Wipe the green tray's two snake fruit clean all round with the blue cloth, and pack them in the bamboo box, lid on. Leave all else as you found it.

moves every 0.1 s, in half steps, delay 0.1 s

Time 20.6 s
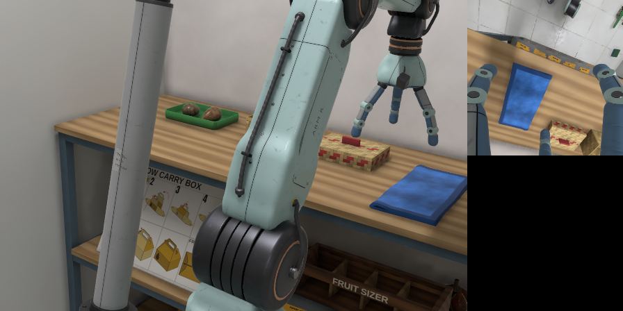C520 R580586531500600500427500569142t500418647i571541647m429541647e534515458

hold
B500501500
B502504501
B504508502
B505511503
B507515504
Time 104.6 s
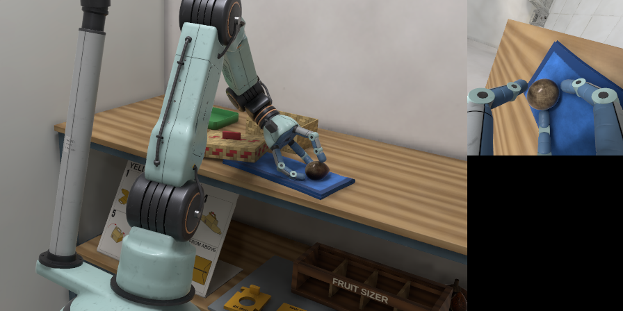C520 R549626578564556448456583535067t500456646i535520646m464519646e489537545

Rm495505500
Ri504503501m496504501
R498496502i504503501m496504501
R490476510506500510500i504504501m496504501
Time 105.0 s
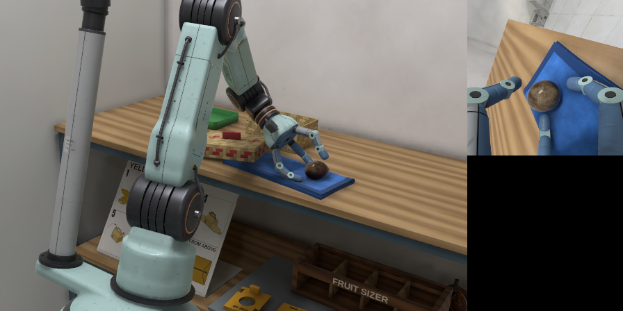C520 R549625578564556448456583535074t500454646i539522647m461522646e489537544

R482458516514500520500m496504500
R492464508524502534500i500501500m499501500
R508480498530504546500i499499500m501499500
R518488494532506552500
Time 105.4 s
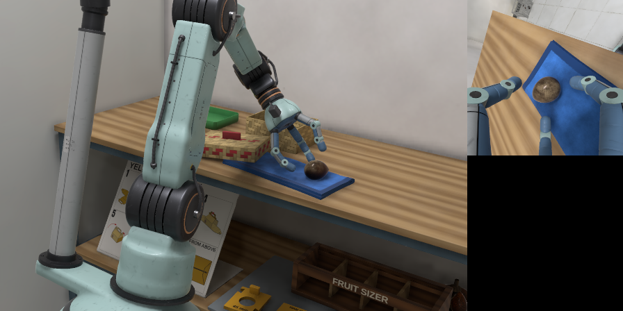C520 R547619580547578458438563548079t500454646i541524647m458525647e486533534

R520490492532504554500
R520492492532504554500m501499500
R520492492532504552500
R520496492532504552500
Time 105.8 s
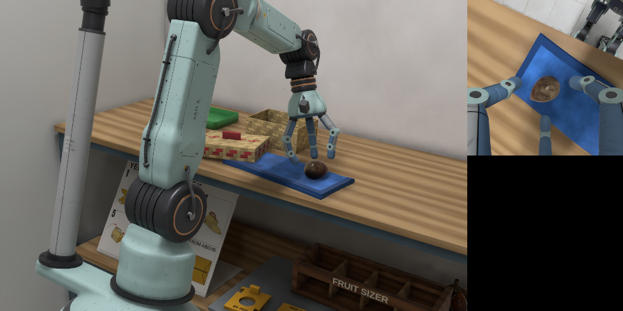C520 R550618579509597478423520561077t500454646i541524647m460523647e487533532

R518496492532504552500
R520496492530504552500
R520498492530504550500
R516500494526502542500
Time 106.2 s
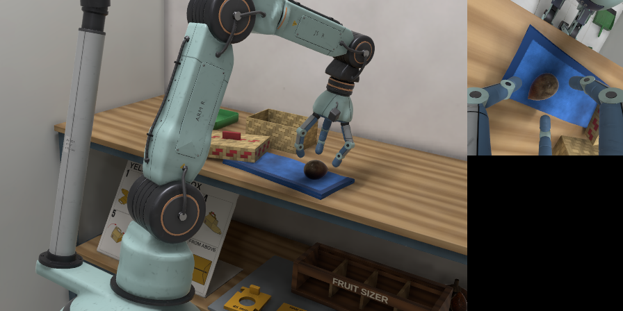C520 R554617577469595502426475563077t500454646i541524647m460523647e498536536

R510500496518502530500
R504500498508502518500
hold
hold
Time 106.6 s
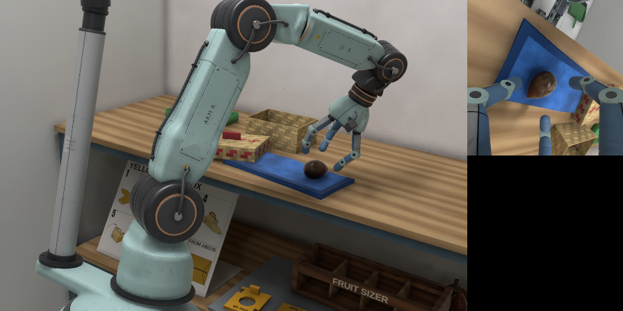C520 R555617577456589510432459561077t500454646i541524647m460523647e505539537

hold
R498502498500510500500t500505501i496497500m504497500
R498504498500520500500
R498504496500526500500t500505500i496497500m504497500
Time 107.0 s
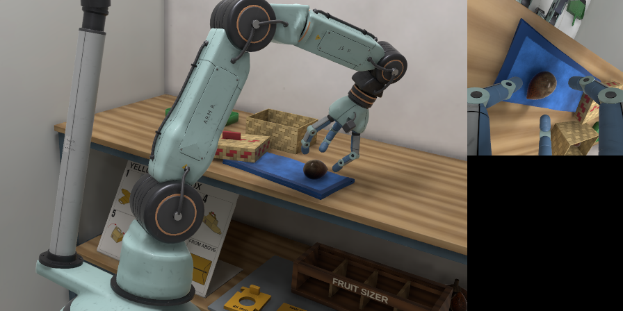C520 R554617577456589513436459566071t500457647i538522647m462522647e504539537

R500506496500528500500t500506500i495497500m505498500
R498506496500530500500t500506500i495498500m505498500
R498508498500530500500t500506500i495497500m505498500
R494514500500522498500t500506500i495497500m505497500
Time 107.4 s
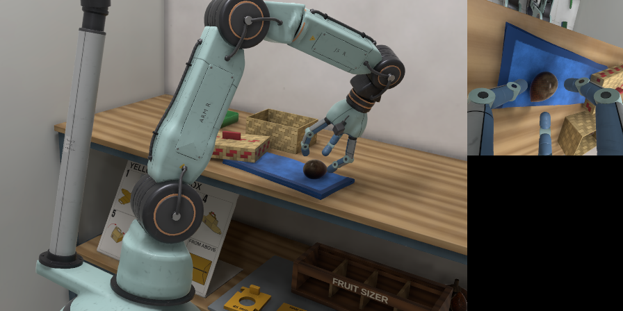C520 R554619576460589522453459578059t500464647i533519647m467519647e501537535

R490522504500514498500t500506500i495497500m505497500
R488526506500508500500t500506500i495497500m505497500
R490526506t500506500i495497500m505497500
R494516504t500506500i495497500m505497500
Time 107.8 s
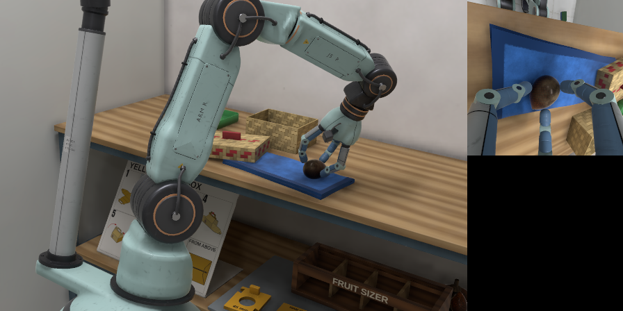C520 R552624578462589525458460581046t500471647i528516647m472516647e499536534

Rt500506500i498499500m500499500
R500502500t500504498i495497498m504497498
Rt500507497i489493496m510493496
Rt500510495i484490493m516490493
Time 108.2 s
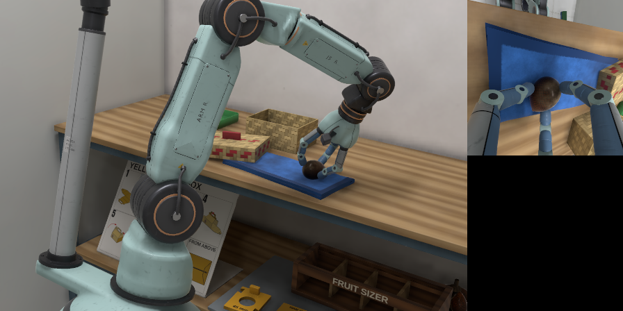C520 R552624578462589525458460581043t500473647i526516647m473516647e499536535

Rt500511496
hold
R498498502i486490494m514491495
R482484508504500496500
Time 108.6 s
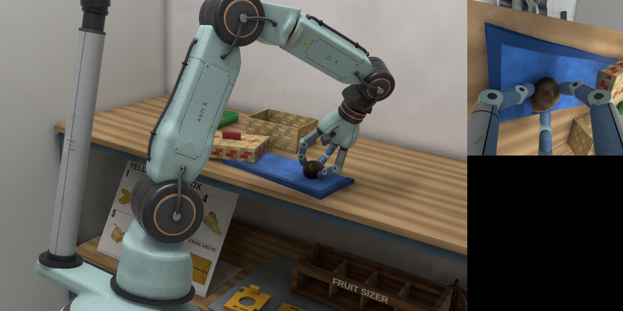C520 R551624578462589525458460581041t500474646i525515646m474515646e499536534

R466470514508498488500
R450476518520494474500
R442494520530492462500
R438502520538490458500
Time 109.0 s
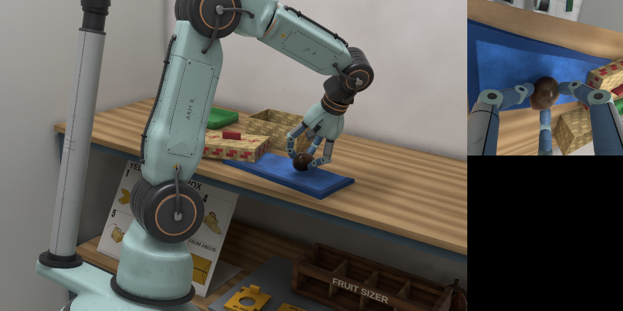C520 R542621582478590537448457573040t500474647i525515646m476515646e482531528

R438504520540490460500
R442504520540490462500
R446506520540490466500
R456506514534492474500
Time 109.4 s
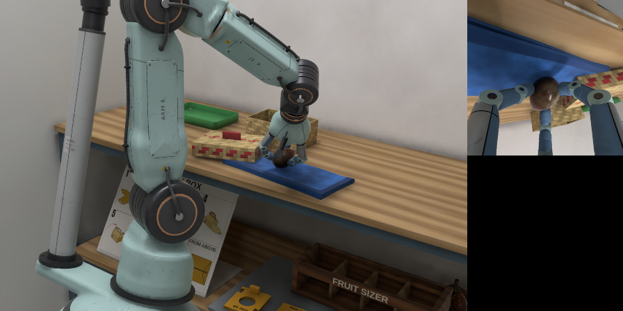C520 R530621587498578563430454555040t500474647i525515646m476515646e462530518

R468504510526494482500
R484502506514498490500
hold
hold
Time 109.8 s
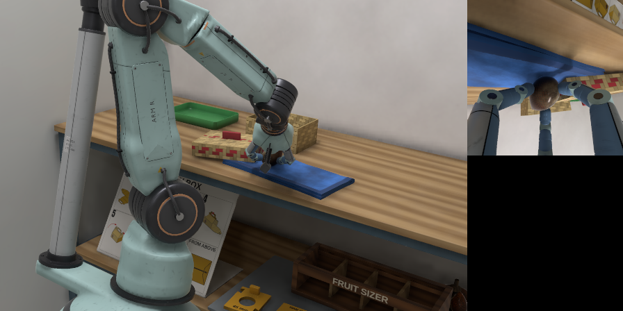C520 R525622589504569572425455548040t500474647i525515646m476515646e457530515

hold
R504510496
R512518492
R522514488498498502500
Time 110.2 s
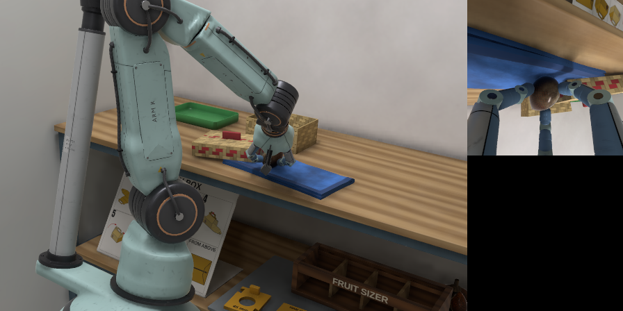C520 R527624588503570572425455548040t500474647i525515646m476515646e459530517

R530504484494498504500i488490495m511492496
R528502490486496510500
R524500500478494516500i491490496m513494495
R520502506472492518500t500499500i497497499m506498498
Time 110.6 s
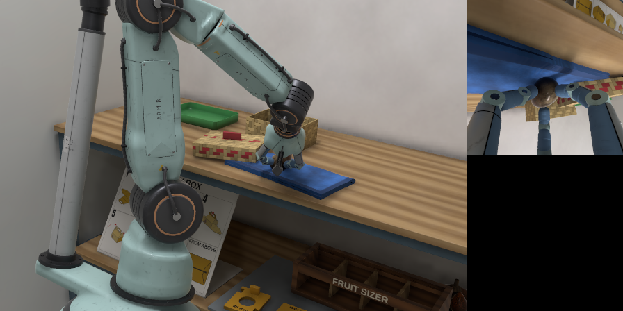C520 R532624586496576565426454549030t500481644i520512645m476512646e465530521

R516504506470492520500i499499500
R516506508468492520500i499499500m505498498
R516508508468492522500
R516508508468492522500
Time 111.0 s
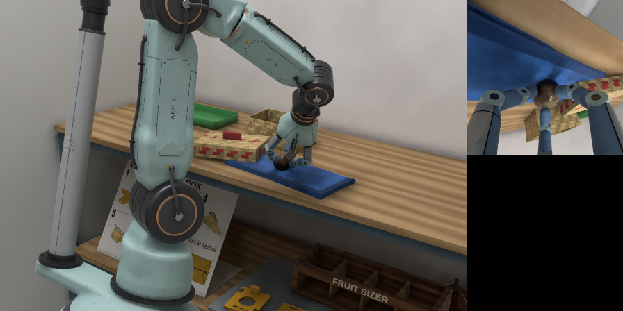C520 R535623587480586546430454555035t500479645i520514645m474515646e477530525

R514508508468492522500
R514510508468492522500
R514510508468492522500
R514510510468490522500
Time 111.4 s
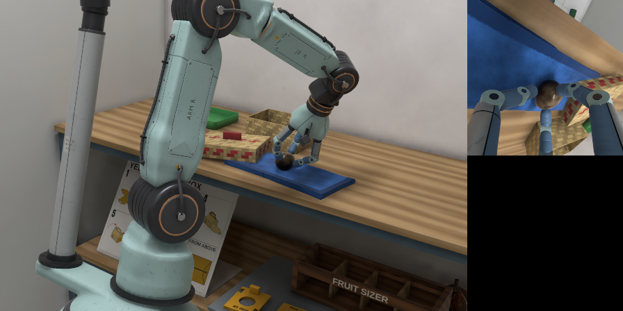C520 R538623588463590525434456561038t500479645i523514646m473518646e491534533

R514512508468490522500
R514512508468492522500
R514512508468492522500
R512510508468492522500
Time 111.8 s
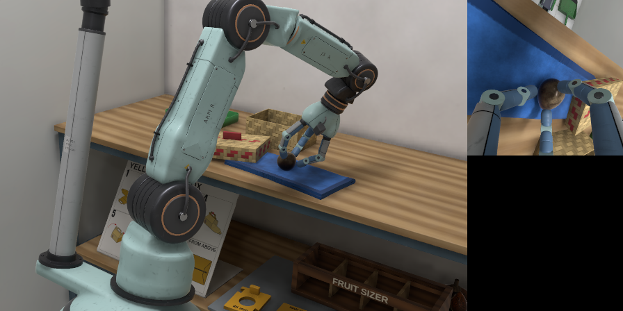C520 R540624589448585502437460566040t500479645i528513647m474518646e505541542

R512510508468492522500
R514510506468490520500
R514508504470490514500
R516504498474492498500
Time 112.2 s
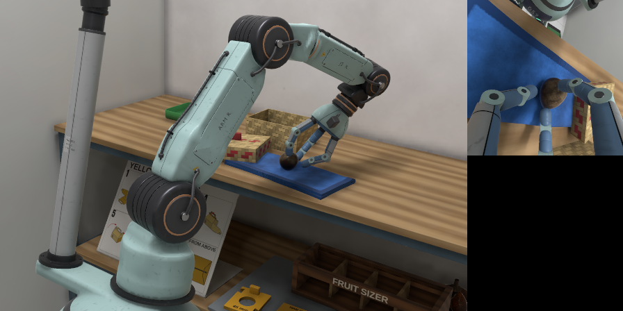C520 R543624590437575480437466570038t500479645i529513647m476514645e517552552

R516502492480492482500i489498497m505497499
R514500490484490472500
R512500490486490468500
R508498490488492466500t500502500i494498499m503498500
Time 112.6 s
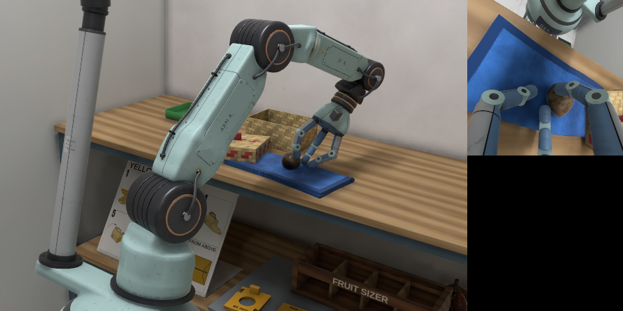C520 R547624587453581466429487569029t500479645i520511644m480511644e514550553

R504498492490492464500t500503500i495498499m504498499
R502498492492490462500t500504499i495497498m505497498
R502498492492490464500t500505499i494497498m506497498
R502498492492492464500t500500502i501501503m499501503
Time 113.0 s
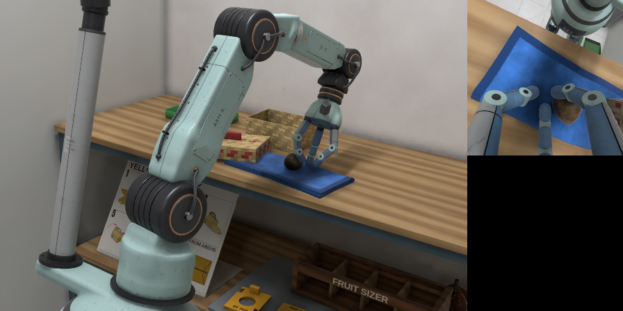C520 R549624585478588458424511564018t500483644i515508643m485509643e505544550

R502500494494494472500t500499503m498501504
R502500496496496486500t500500502i502501503m498501503
Rt500503501i498499501m502499501
Rt500505500i496498500m504498500
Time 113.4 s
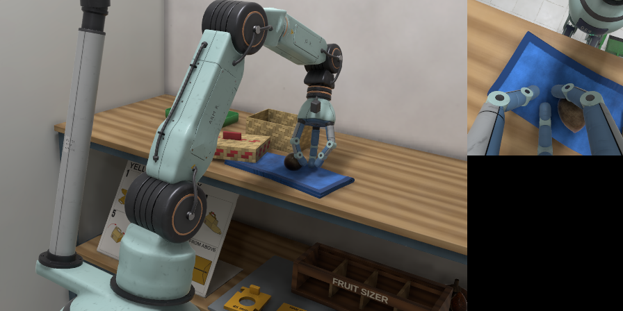C520 R550624584492589455424523561020t500483646i516509646m484509646e501542549

Rt500505500i496498500m504498500
Rt500505500i496498500m504497500
Rt500505500i496498500m504497500
Rt500505500i496498500m504497500
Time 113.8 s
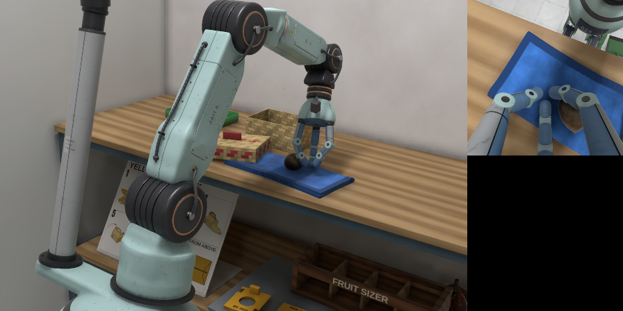C520 R550624584491589455424523561009t500489647i512507647m488507647e501542549

Rt500505500i496497500m504498500
R500498500t500499500i502501500m498501500
R500478500t500481500i513507500m487508500
R500454500502500500500t500470500i524514500m476514500
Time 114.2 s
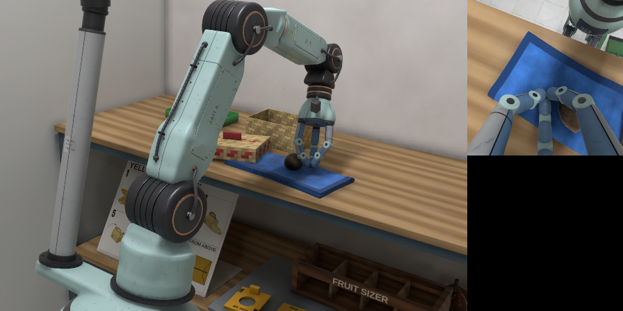C520 R550622584491589455424523561010t500488647i512507646m488507647e501542548

R498452504512494508500t500467500i528516500m472516500
R494466510526486516500t500477500
R492484512534480526500
R492496514540476532500
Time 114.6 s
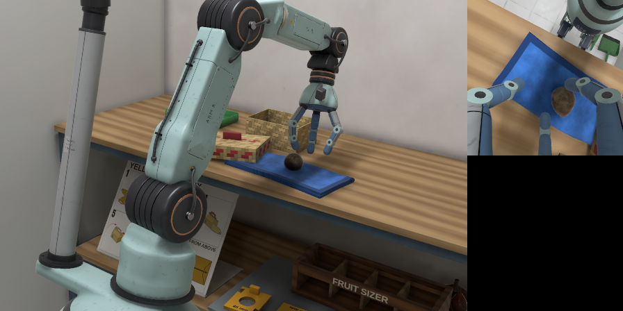C520 R548615586484594469417504556073t500455647i538522647m462522647e499539544

R494504518540474536500
R492506518536476538500
R494506514530480534500
R496504510522484528500
